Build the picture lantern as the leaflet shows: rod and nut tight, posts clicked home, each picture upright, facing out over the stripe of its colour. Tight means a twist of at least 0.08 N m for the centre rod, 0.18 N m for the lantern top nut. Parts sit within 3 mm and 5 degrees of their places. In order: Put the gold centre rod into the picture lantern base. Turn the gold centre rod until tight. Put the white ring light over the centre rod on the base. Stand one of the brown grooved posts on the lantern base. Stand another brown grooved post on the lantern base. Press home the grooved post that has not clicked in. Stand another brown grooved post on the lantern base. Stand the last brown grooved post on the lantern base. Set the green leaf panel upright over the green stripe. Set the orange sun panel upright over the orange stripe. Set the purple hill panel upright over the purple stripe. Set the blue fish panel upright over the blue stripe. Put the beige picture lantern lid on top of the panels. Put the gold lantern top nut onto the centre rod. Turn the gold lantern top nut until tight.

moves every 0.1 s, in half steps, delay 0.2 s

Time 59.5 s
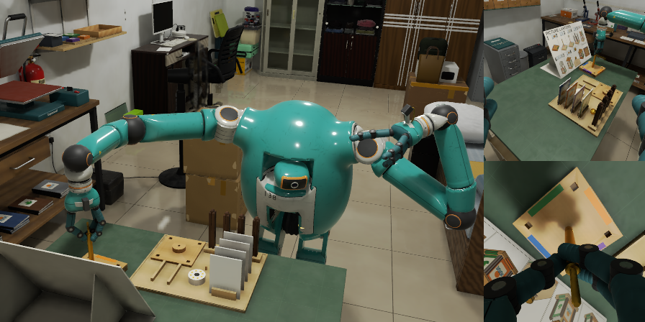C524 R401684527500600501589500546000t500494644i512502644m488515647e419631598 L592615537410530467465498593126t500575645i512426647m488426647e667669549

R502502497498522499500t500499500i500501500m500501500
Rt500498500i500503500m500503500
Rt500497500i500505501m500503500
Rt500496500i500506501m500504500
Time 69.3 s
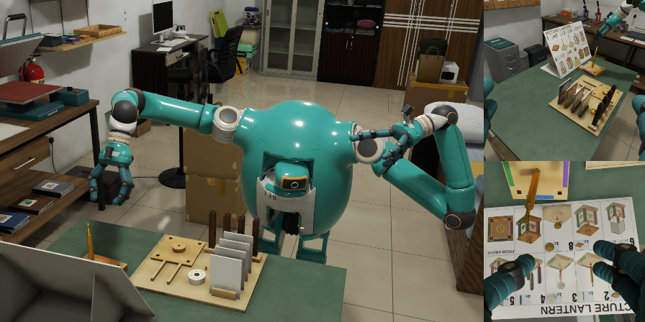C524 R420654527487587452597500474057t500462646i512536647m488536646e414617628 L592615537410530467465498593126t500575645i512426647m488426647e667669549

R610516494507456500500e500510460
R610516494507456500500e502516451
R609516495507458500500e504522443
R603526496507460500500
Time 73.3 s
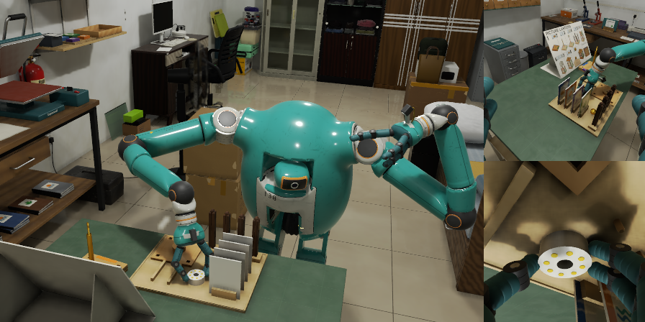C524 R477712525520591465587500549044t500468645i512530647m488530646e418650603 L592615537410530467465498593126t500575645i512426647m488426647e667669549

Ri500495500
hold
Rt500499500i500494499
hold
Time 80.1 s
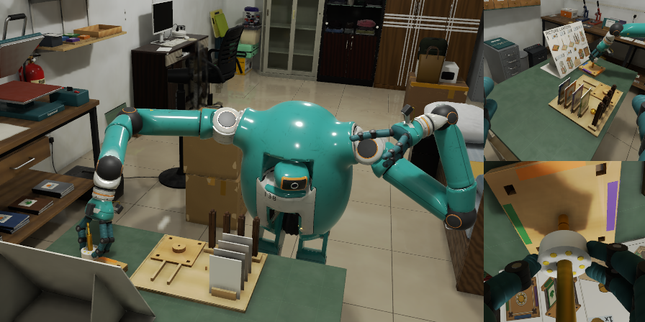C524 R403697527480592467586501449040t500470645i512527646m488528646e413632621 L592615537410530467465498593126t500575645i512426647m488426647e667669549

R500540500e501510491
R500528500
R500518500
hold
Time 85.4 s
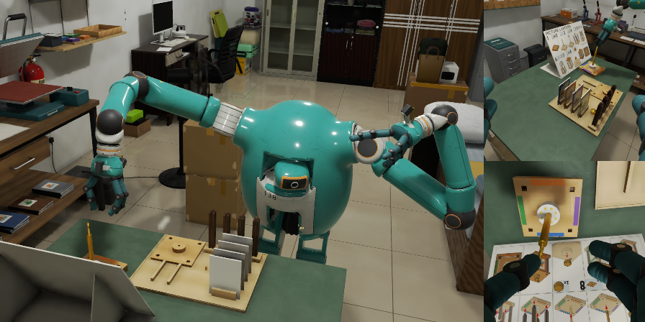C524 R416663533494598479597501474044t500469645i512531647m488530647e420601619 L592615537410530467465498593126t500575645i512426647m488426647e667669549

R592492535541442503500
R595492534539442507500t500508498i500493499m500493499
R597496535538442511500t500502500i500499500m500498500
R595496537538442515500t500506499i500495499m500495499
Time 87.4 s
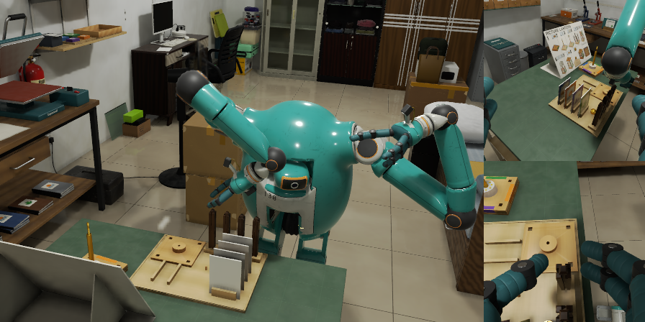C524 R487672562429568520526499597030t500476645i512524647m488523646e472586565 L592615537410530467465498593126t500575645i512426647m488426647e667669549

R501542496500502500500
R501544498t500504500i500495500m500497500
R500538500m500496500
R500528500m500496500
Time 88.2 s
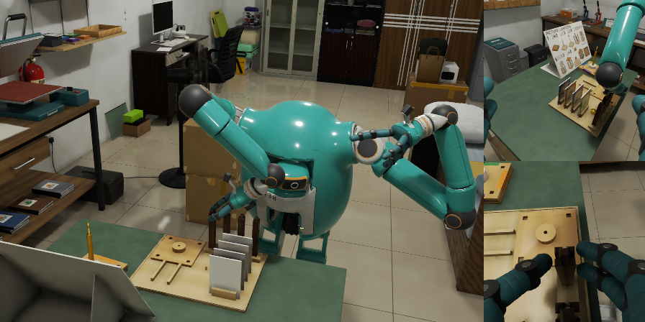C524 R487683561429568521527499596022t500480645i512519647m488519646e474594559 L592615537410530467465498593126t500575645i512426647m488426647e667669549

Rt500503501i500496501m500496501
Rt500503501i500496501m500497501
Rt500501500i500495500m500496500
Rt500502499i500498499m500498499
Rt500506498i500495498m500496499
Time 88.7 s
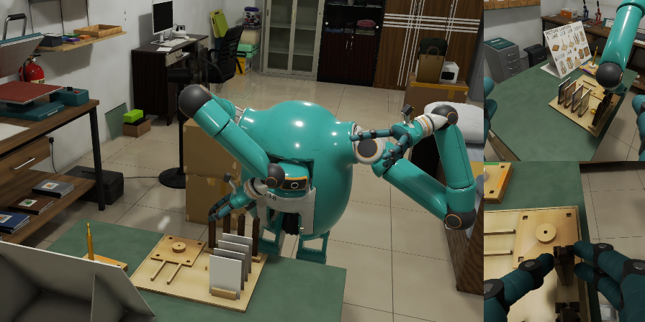C524 R487683561429568520527499596016t500483646i512516647m488516647e474594559 L592615537410530467465498593126t500575645i512426647m488426647e667669549

Rt500511496i500493497m500494498
Rt500512496i500492497m500492497
Ri500491497m500491497
hold
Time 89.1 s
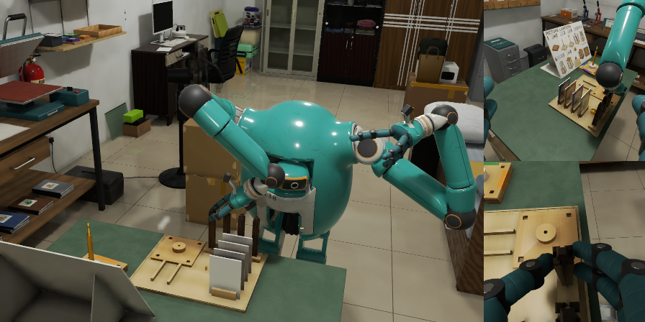C524 R487683561429568520527499596014t500484645i512514647m488515647e474594559 L592615537410530467465498593126t500575645i512426647m488426647e667669549

hold
R500484500
R498464499
R495442497
R487428491e480452537
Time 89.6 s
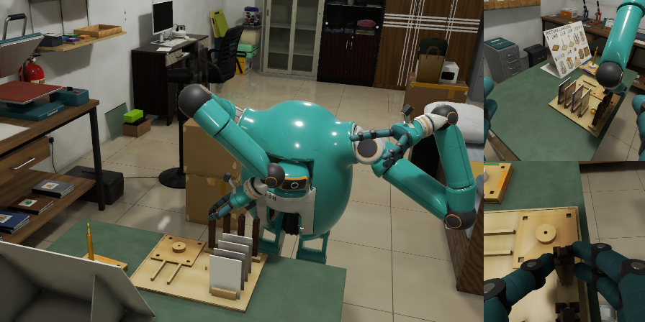C524 R487682561429568520527499596013t500484645i512514647m488515647e473593560 L592615537410530467465498593126t500575645i512426647m488426647e667669549

R472432481e471458541
R458446470500502500500e462476535
R437468458502504501500e453496527
R421480445e450504525
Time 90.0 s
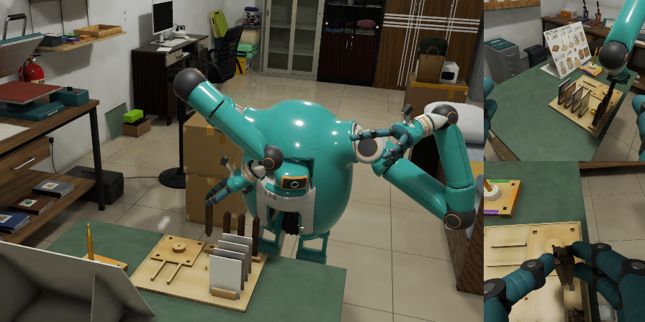C524 R484668559430568520527500596013t500484645i512514647m488515647e468584568 L592615537410529467465498593126t500575645i512426647m488426647e667669549

R413492440499502502500e452514518
R409498438499504502500e455520513
R408498436499504502500e463518512
R408502436500502500500e471518507
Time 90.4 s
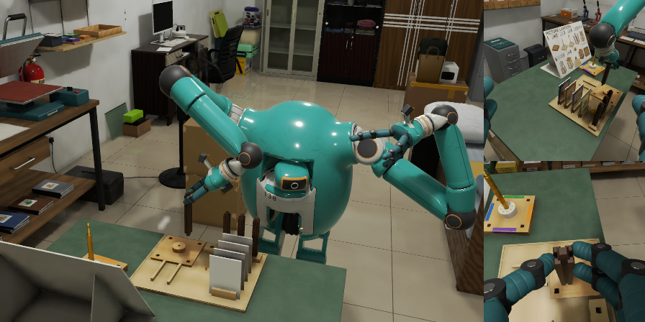C524 R468663548430568523530499595013t500484645i512514647m488515647e457585573 L592615537410530467465498593126t500575645i512426647m488426647e667669549

R406502435500502500500
R406498435499502502500
R408504436499502502500
R408502436499502502500
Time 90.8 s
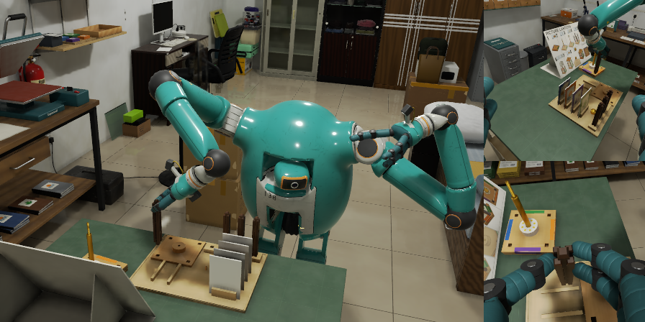C524 R447663534431568525533499594013t500484645i512514647m488515647e450589575 L592615537410530467465498593126t500575645i512426647m488426647e667669549

R408500436500502500500
R414504438500502500500
R426514446
R441528456499500502500
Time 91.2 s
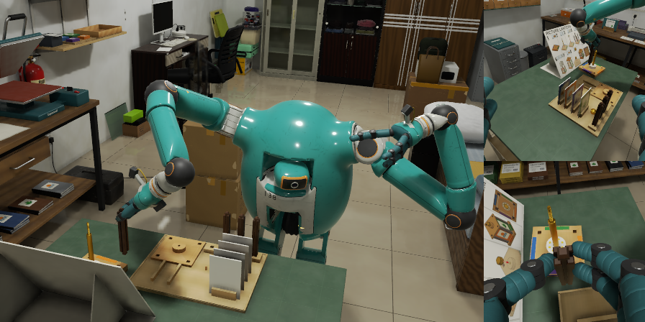C524 R426663521432568528536498593013t500484645i512514647m488515647e448596572 L592615537411530467464498593126t500575645i512426647m488426647e667669549

R459544468
R476556479
R489552488
R496540495497500501500
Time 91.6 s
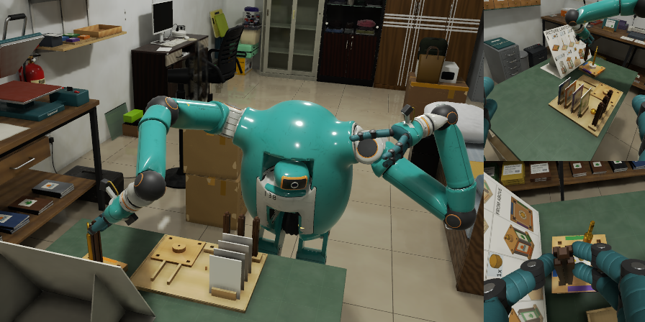C524 R412669512432568529537498593013t500484645i512514647m488515647e450606566 L592615537411530467464498593126t500575645i512426647m488426647e667669549

R501522498
hold
hold
R500500500
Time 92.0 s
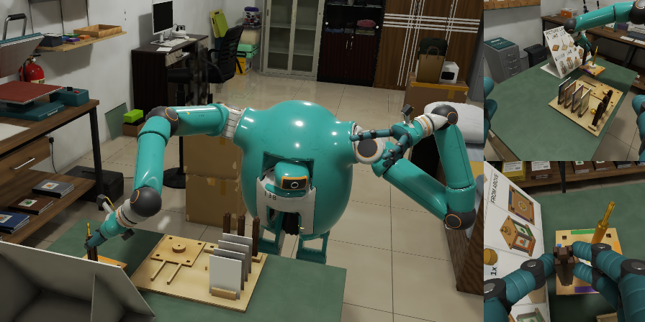C524 R411677510432568528537499593013t500484645i512514647m488515647e450612564 L592615537410530467465498593126t500575645i512426647m488426647e667669549

hold
R500504500500504500500
R500510500500508500500
R500512500500508500500
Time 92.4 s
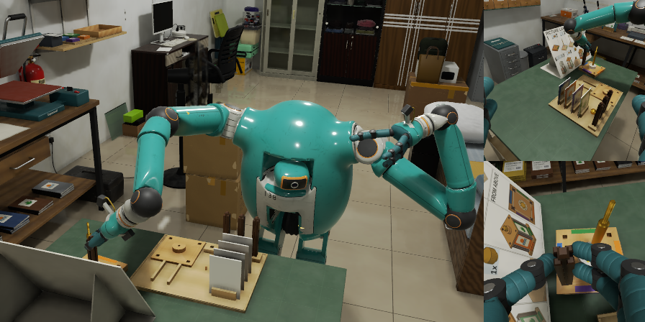C524 R411677510432568528538499593013t500484645i512514647m488515647e450612564 L592615537410530467465498593126t500575645i512426647m488426647e667669549

R501510498500506500500
R500510500
R500510500
R500510500
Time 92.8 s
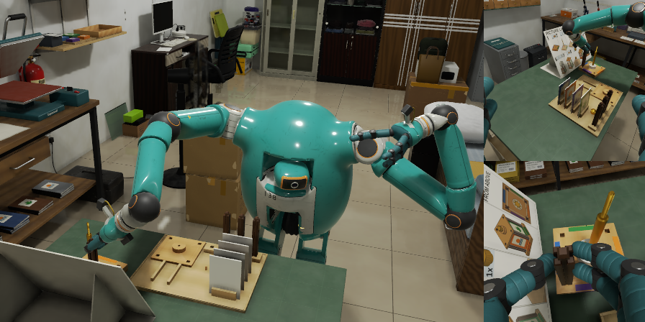C524 R411680510434568532542499591013t500484645i512514647m488515647e451615562 L592615537410530467465498593126t500575645i512426647m488426647e667669549

R500510500
R500510500
R500510500
R500510500
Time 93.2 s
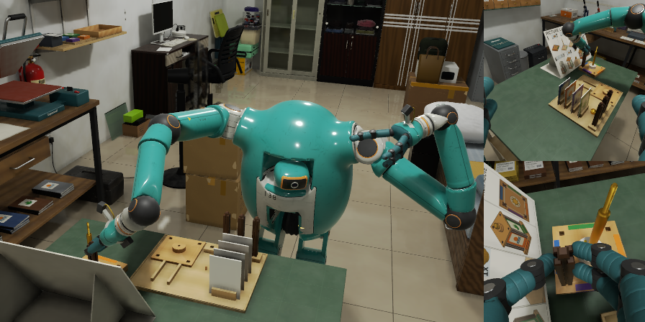C524 R411682510434568532542499591013t500484645i512514647m488515647e452616561 L592615537410530467465498593126t500575645i512426647m488426647e667669549

R501508498
hold
R502502501
hold
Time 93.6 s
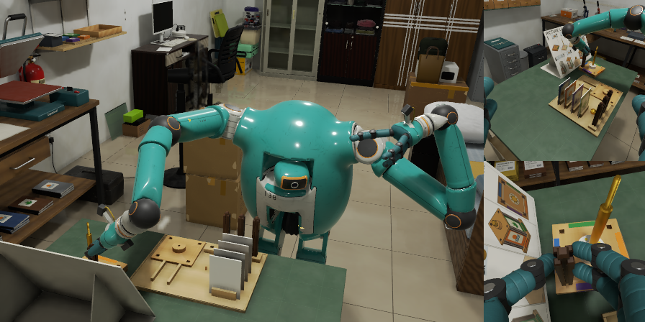C524 R411684510433568532542499591013t500484645i512514647m488515647e452617561 L592615537410530467465498593126t500575645i512426647m488426647e667669549

hold
Rt500519491i500484494m500484494
Rt500529483i500476488m500476488
R500504500t500531481i500475487m500475487
R498508499i500475487m500474487
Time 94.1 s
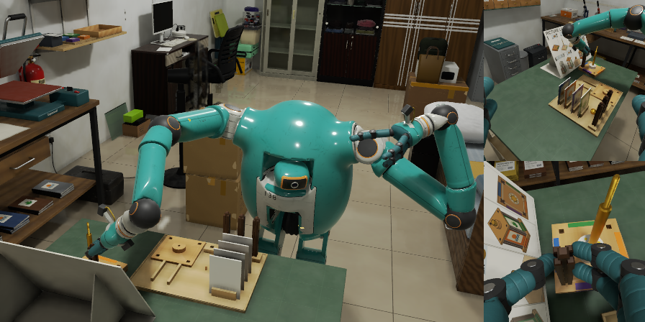C524 R411684510434568532542499591012t500485645i512514647m488515647e452617561 L592615537410530467465498593126t500575645i512426647m488426647e667669549

R498512499t500530482
R500516500
R500520500
R497522501
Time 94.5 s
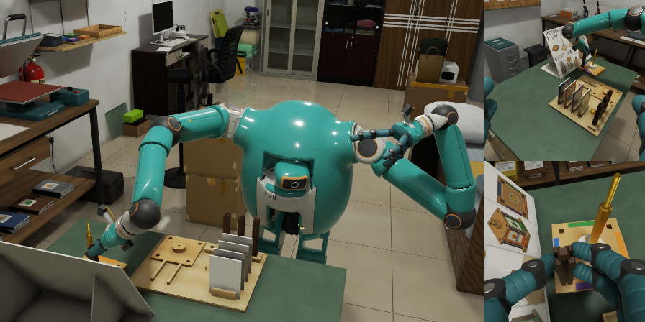C524 R411684510433567532542499591011t500486644i512513646m488515646e452618561 L592615537410529467465498593126t500575645i512426647m488426647e667669549

R499526502
R499530502
R500526500
Rt500529483i500476488m500476489
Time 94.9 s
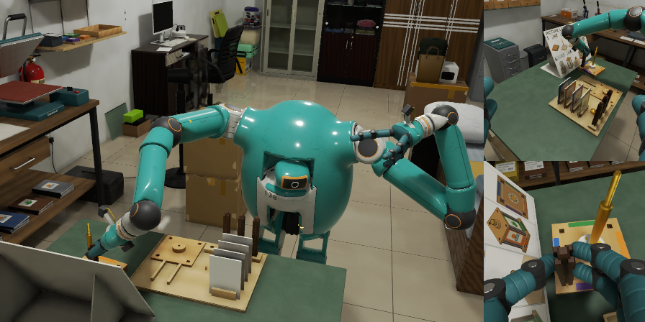C524 R411685510433567532543499590011t500486644i512513646m488514646e452619561 L592616537410530467465498593126t500575645i512426647m488426647e667669549

R499512502t500515494i500488496m500488496
R499508502t500499500i500499500m500500501
R497502501t500499500i500501500m500502500
R497498501t500498500i500503500m500503500
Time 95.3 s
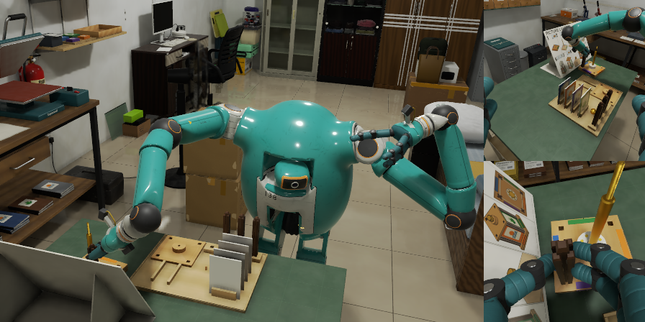C524 R411687510433567532542499591012t500485645i512513647m488514646e452619560 L592616537410530467465498593126t500575645i512426647m488426647e667669549

R497492501t500498500i500503500m500503500
hold
hold
Rt500499500i500503500m500502500
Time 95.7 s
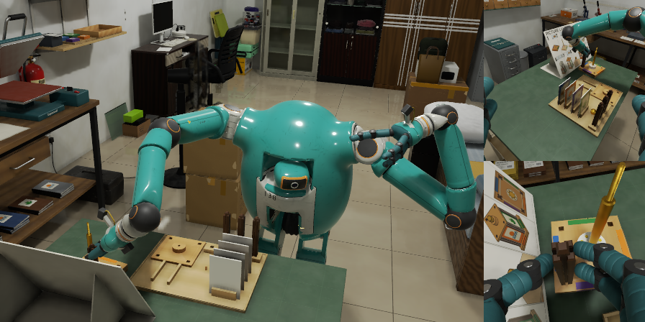C524 R411686510434568532542499591018t500482645i512517647m488517646e452619561 L592615537410530467465498593126t500575645i512426647m488426647e667669549

Rt500499500
Rt500498500
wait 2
R500502500
R502504501
hold
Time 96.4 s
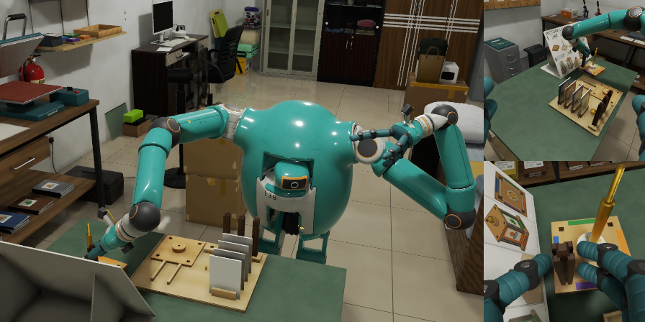C524 R411686510434568532542499591023t500479645i512520647m488519646e452619561 L592615537410530467465498593126t500575645i512426647m488426647e667669549

hold
hold
R500482500
R500460500
R500434500e502458508
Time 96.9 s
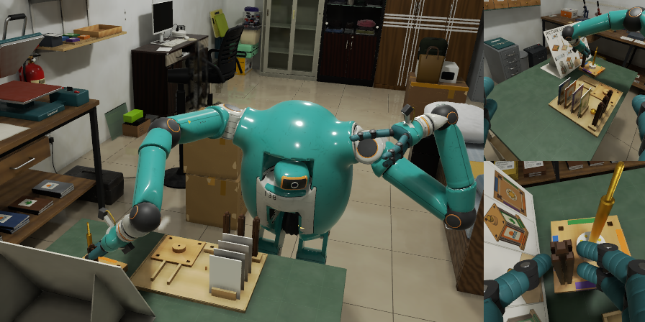C524 R411686510434568532542499591023t500479645i512520647m488519646e452619561 L592615537410530467465498593126t500575645i512426647m488426647e667669549

R503418502499500497500t500496500i500504499m500504500e501446513
R515412510497500493500
R529418517494500487500i500503500
R546434528489498476500
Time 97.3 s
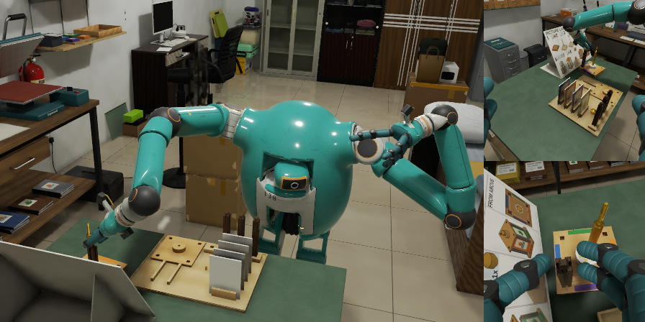C524 R411673510434568532542499591025t500478645i512520647m488520646e451610563 L592615537410530467465498593126t500575645i512426647m488426647e667669549

R562454541486496467500
R578470552483496460500
R589482557480496453500
R596488559480496451500
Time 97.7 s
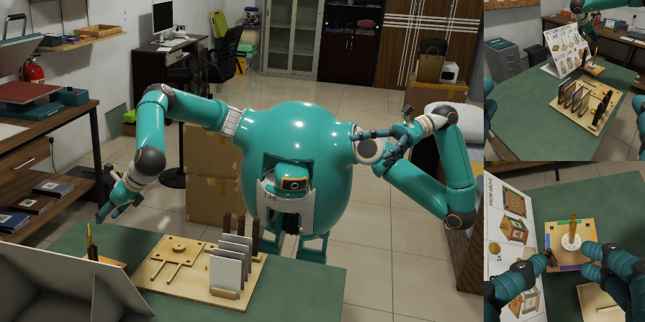C524 R422659516446581524540499592031t500475645i512524647m488523646e445596575 L592615537410529467465498594126t500575645i512426647m488426647e667669549

R596490559481496449500
R596492559482494447500e455498583
R594492560484494448500
R594492560484496448500
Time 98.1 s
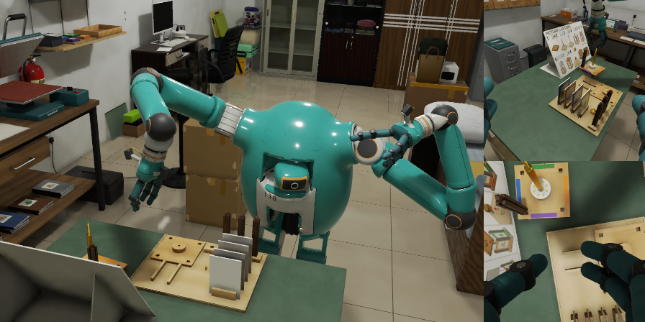C524 R443656528477597509537500593031t500475645i512524647m488523646e433591594 L592615537410529467465498594126t500575645i512426647m488426647e667669549

R596496559485496447500
R596494559483494446500
R594494557484494448500
R592500556485496450500
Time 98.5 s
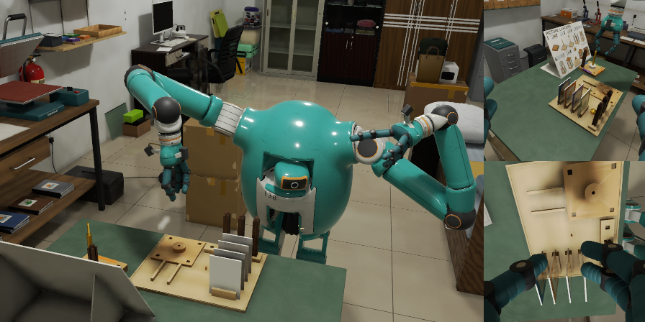C524 R465654541515599496532499595031t500475645i512524647m488523646e424594611 L592616537410530467465498594126t500575645i512426647m488426647e667669549

R587510553487496451500
R572526543490496457500
R554544534490496467500
R538562523494498477500
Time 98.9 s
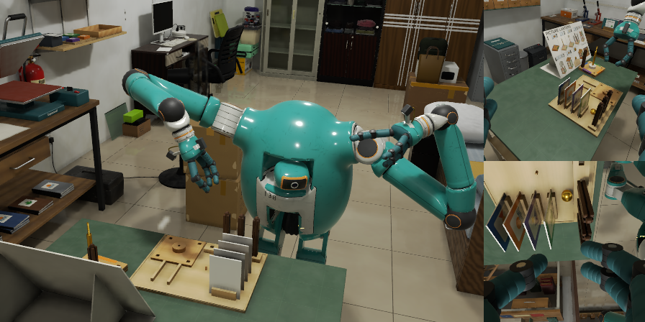C524 R486654553550586486528500596031t500475645i512524647m488523646e419601626 L592615537410530467465498594126t500575645i512426647m488426647e667669549

R523570513497500486500
R511562505
R503544502499500497500e501502488
R500522500
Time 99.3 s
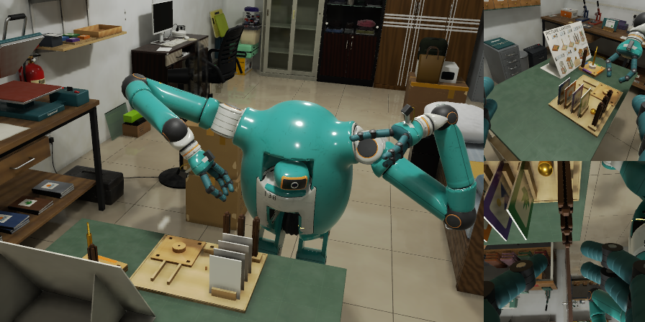C524 R496665559564575482527500596031t500475645i512524647m488523646e417606630 L592615537410530467465498593126t500575645i512426647m488426647e667669549

hold
hold
hold
R499516502
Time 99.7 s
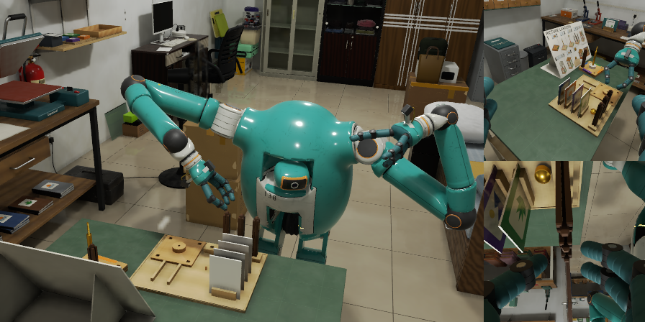C524 R496671559565574482527499596031t500475645i512524647m488523646e417606628 L592615537410530467465498593126t500575645i512426647m488426647e667669549

R498534503
R498544503
R499546502t500503500i500496500m500496500
R500538500t500504500i500495500m500495500
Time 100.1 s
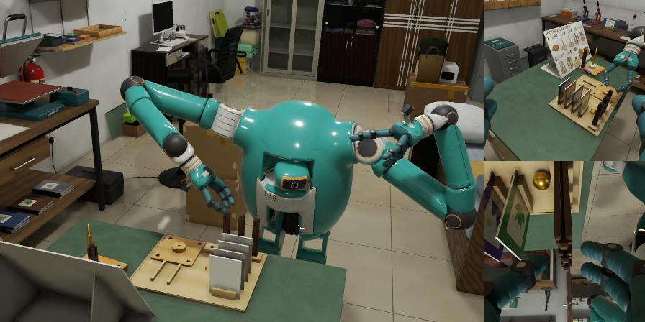C524 R496676560565574482527499596031t500475645i512524647m488523646e417607627 L592615537410530467465498593126t500575645i512426647m488426647e667669549

R498528499
Rt500500501i500499500m500499500
R500504500t500504499i500497499m500497499
Rt500501500i500499500m500499500
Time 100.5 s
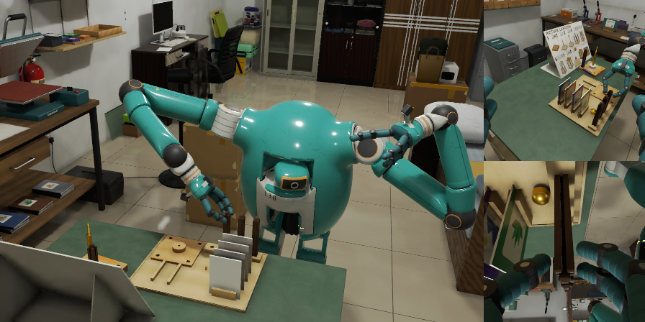C524 R496684560565574482527499596023t500479645i512519647m488519646e417609624 L592615537410530467465498593126t500575645i512426647m488426647e667669549

Rt500504499i500496499m500497499
Rt500503501i500496501m500496501
Rt500503501
Rt500504501i500496501m500496501
Rt500501500i500499500m500499500
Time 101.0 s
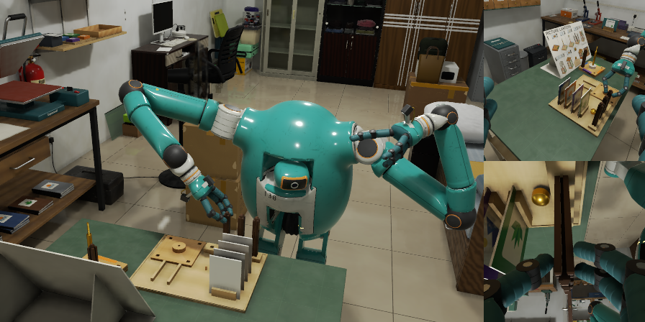C524 R496684560565574482527499596017t500482645i512516646m488516646e417609624 L592615537410530467465498593126t500575645i512426647m488426647e667669549

Rt500505498i500496498m500496498
Rt500509496i500493497m500493497
Rt500511495i500491496m500492496
Rm500492497
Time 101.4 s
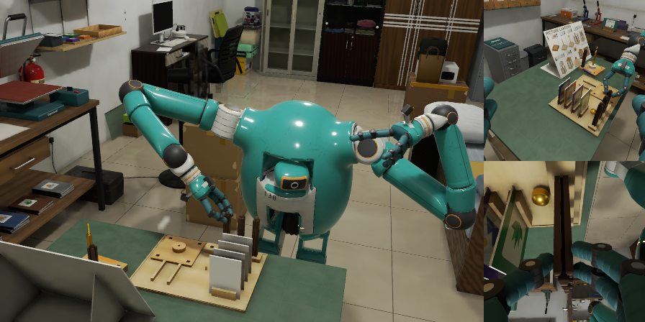C524 R496684560565574482527499596014t500483646i512515647m488514647e417609624 L592615537410530467465498593126t500575645i512426647m488426647e667669549

Rt500511496i500491497m500491497
hold
hold
R500480500
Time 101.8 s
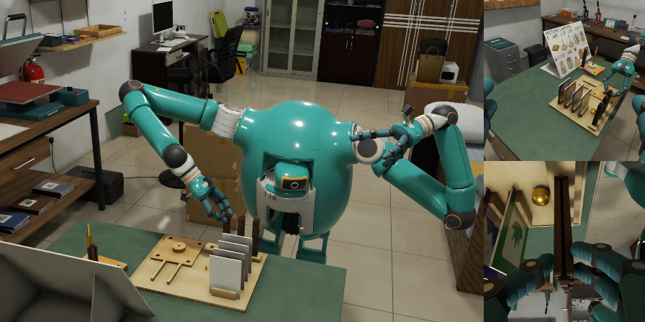C524 R496684560565574482527499596013t500484645i512514647m488514646e417609624 L592615537410530467465498593126t500575645i512426647m488426647e667669549

R498458499
R491438496497506501500
R479426496498514499500
R462432492500524500500
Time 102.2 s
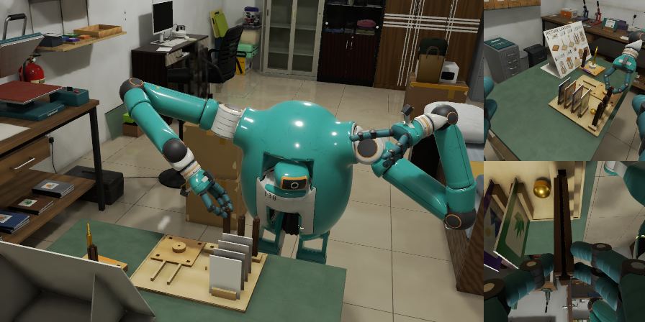C524 R495678559565574482527500596013t500484645i512514647m488514647e417608626 L592615537410530467465498593126t500575645i512426647m488426647e667669549

R443448484500536500500
R423470478501548498500
R410486474501558498500
R405494470500562500500
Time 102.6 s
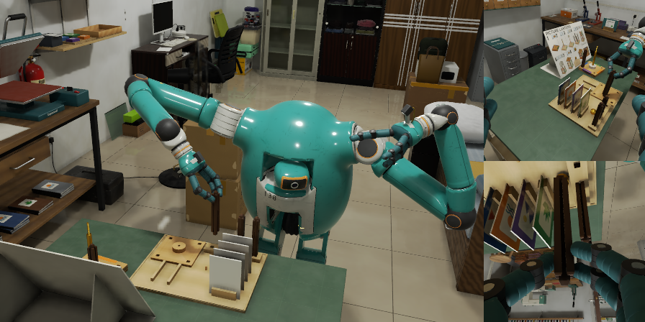C524 R485664556559574467548500588013t500484645i512514647m488514647e418608639 L592615537410530467465498593126t500575645i512426647m488426647e667669549

R406500471500562500500
R406500471500562500500e507514533
R405500470500562500500
R406498469500562500500
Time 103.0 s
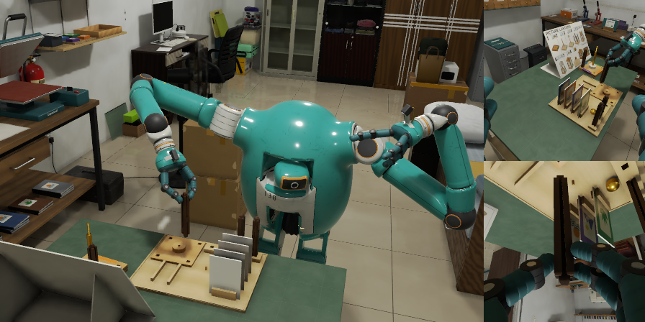C524 R463664549538574444583500556013t500484645i512514647m488514647e420611652 L592615537410530467465498593126t500575645i512426647m488426647e667669549

R407500470500564500500
R408500468500564500500
R408502468500562500500
R415510470500558500500
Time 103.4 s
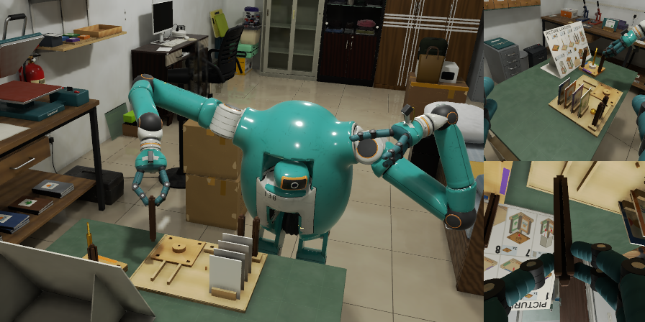C524 R442663542508574433599500512013t500484645i512514647m488514647e420612654 L592615537410530467465498593126t500575645i512426647m488426647e667669549

R426522475500550500500
R446542481499538502500
R464556486499526502500
R483554493500514500500
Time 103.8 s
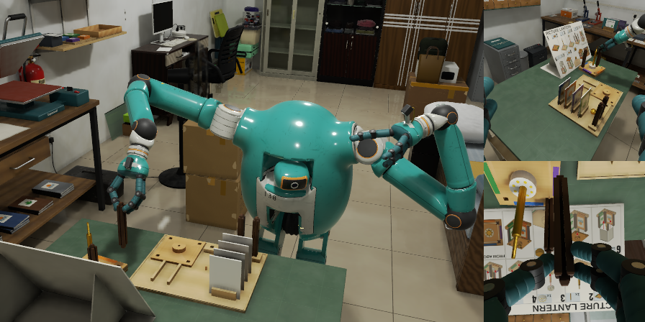C524 R423667536481574435596500472013t500484645i512514647m488514647e418610647 L592615537410530467465498593126t500575645i512426647m488426647e667669549

R494542498
R499524502
hold
hold
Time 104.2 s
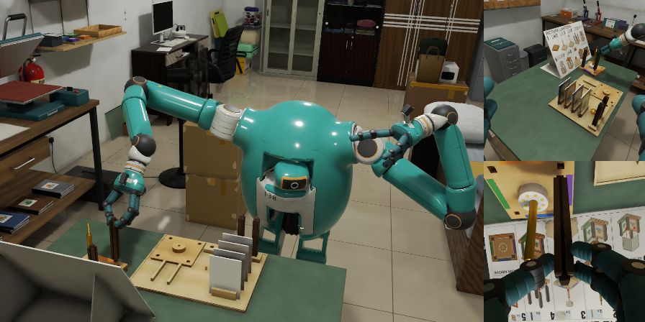C524 R420678535475574437593500463013t500484645i512514647m488514647e417610641 L592615537410530467465498593126t500575645i512426647m488426647e667669549

hold
R500502500501498498500
R502508501501496498500
R502510501503494499500
R502510501504494498500
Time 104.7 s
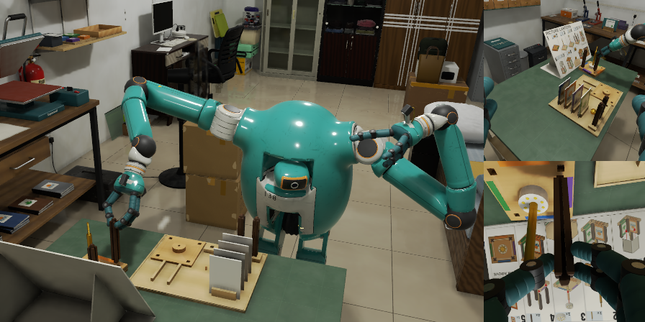C524 R420678535476574437593500464013t500484645i512514647m488514647e417611641 L592615537410530467465498593126t500575645i512426647m488426647e667669549

R500510500
R500510500500498500500
R500510500
R500510500
